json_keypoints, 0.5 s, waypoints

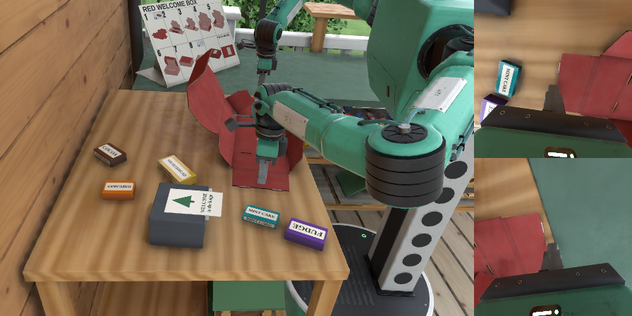R 434 -330 38, 1 -4 -100, -5 -100 4, 0. L 461 242 41, 2 4 -100, -10 -99 -5, 0. Base. Camera 571 1011 605, -5 -83 -55, -100 0 8
{"right": {"points": [432.3, -324.8, 157.6, 434.6, -320.2, 37.3, 433.6, -340.1, 38.1]}, "left": {"points": [459.0, 237.0, 160.7, 460.0, 232.5, 40.3, 462.0, 252.3, 41.3]}, "base": [0.0, 0.0, 0.000]}

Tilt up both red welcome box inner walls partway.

{"right": {"points": [432.5, -325.0, 153.1, 434.5, -320.2, 32.8, 433.7, -340.3, 33.7]}, "left": {"points": [458.7, 241.8, 152.2, 459.3, 238.3, 31.8, 460.2, 258.4, 32.9]}}
